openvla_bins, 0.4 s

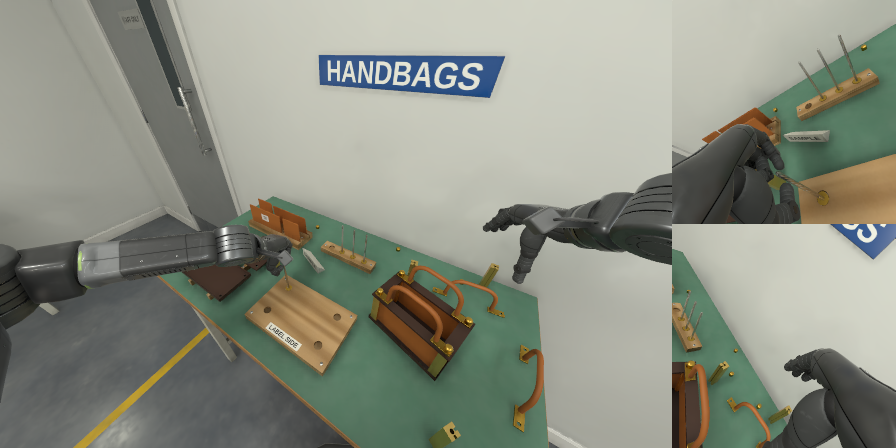R 324 50 434, 1 67 74, 4 -74 67, 96, tips 15 -12 123, 21 106 124, 4 106 125, -13 107 122, -28 104 102. L -151 120 644, 3 73 68, -30 66 -69, 8, tips 18 -31 107, 18 -63 107, 7 -43 74, -10 -40 66, -21 -39 59. Base. Camera 1409, 0 -79 -61

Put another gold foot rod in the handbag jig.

128 128 128 128 128 128 255 128 128 128 128 128 128 128 128 128 128 128 128 128 128 128 132 104 115 128 128 128 20 128 128 128 128 128 128 128 128 128 128 128 128 128 128 128 128 128 128
